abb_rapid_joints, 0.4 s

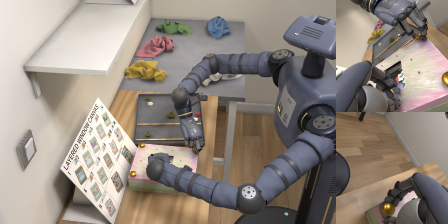R joints 71 38 -79 101 105 -70 -56, 442 -64 85, 1 0 -100, -37 93 -1, 18, tips 14 30 124, 24 63 126, 6 63 124, -9 40 58, -21 40 53. L joints 69 32 -73 69 120 -66 -73, 578 72 86, -2 -26 -96, 9 96 -26, 3, tips 15 -38 124, 24 -56 125, 6 -56 125, -10 -40 67, -22 -39 60. Torso joints 659. Base. Camera 624 1170 1165, -5 -81 -59, -100 7 -2
T_ROB_R: MoveAbsJ [70.9,38.3,-78.6,100.7,104.9,-69.7,-56.0], vmax, fine, tool0;
T_ROB_R: g_MoveTo 18.1;
T_ROB_R: Set_thumb [14.4,30.0,123.9];
T_ROB_R: Set_index [24.1,62.7,125.6];
T_ROB_R: Set_middle [6.4,63.5,124.5];
T_ROB_R: Set_ring [-9.4,40.0,58.0];
T_ROB_R: Set_little [-21.2,40.1,52.8];
T_ROB_L: MoveAbsJ [68.7,31.7,-72.9,68.7,120.3,-66.3,-72.6], vmax, fine, tool0;
T_ROB_L: g_MoveTo 3.0;
T_ROB_L: Set_thumb [15.2,-38.2,123.9];
T_ROB_L: Set_index [24.1,-56.3,125.1];
T_ROB_L: Set_middle [6.3,-56.0,124.9];
T_ROB_L: Set_ring [-9.8,-40.2,66.6];
T_ROB_L: Set_little [-21.6,-39.1,59.8];
Set_torso [659.0];
Set_base [0.0,0.0,0.0];

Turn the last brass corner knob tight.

T_ROB_R: MoveAbsJ [70.0,46.0,-81.2,115.5,78.9,-53.6,-6.3], vmax, fine, tool0;
T_ROB_R: g_MoveTo 3.2;
T_ROB_R: Set_thumb [17.4,40.1,121.9];
T_ROB_R: Set_index [22.9,57.5,123.6];
T_ROB_R: Set_middle [6.4,60.5,123.0];
T_ROB_R: Set_ring [-10.5,41.5,56.5];
T_ROB_R: Set_little [-21.0,40.8,51.8];
T_ROB_L: MoveAbsJ [67.7,31.1,-73.2,67.0,120.2,-66.3,-74.0], vmax, fine, tool0;
T_ROB_L: g_MoveTo 21.6;
T_ROB_L: Set_thumb [13.3,-20.0,127.2];
T_ROB_L: Set_index [24.0,-56.8,125.5];
T_ROB_L: Set_middle [6.3,-55.8,125.1];
T_ROB_L: Set_ring [-9.9,-40.2,66.7];
T_ROB_L: Set_little [-21.5,-39.1,59.9];
